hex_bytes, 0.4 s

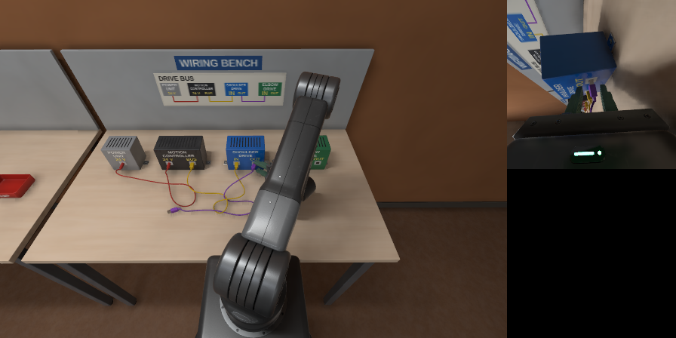R 20 725 663, -70 24 67, 16 97 -17, 32. Base. Head 0 48. Camera 777, 0 74 67, 100 0 0

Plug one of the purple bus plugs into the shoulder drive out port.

7F37E77ED5C281E543B60800800800800800
